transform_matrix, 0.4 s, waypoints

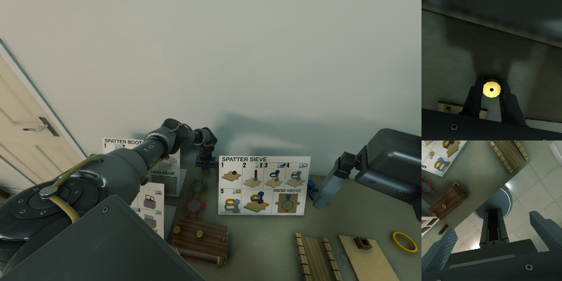R 309 -74 567, 0 0 -100, 0 -100 0, 110. L 592 421 17, 0 0 -100, 50 -87 0, 24. Base. Head 36 40. Camera 120 50 780, 62 44 -65, 58 -81 0
right matrix: 1.000 -0.002 0.000 0.309 -0.002 -1.000 0.000 -0.074 0.000 0.000 -1.000 0.567; gripper: 0.110
left matrix: 0.867 0.498 0.000 0.592 0.498 -0.867 -0.001 0.421 0.000 0.001 -1.000 0.017; gripper: 0.024
base: 0.000 0.000 0.000
head: 0.620 0.701

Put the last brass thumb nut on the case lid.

left matrix: 0.870 0.493 -0.004 0.592 0.493 -0.870 0.003 0.421 -0.002 -0.005 -1.000 0.092; gripper: 0.000
base: 0.000 0.000 -0.001
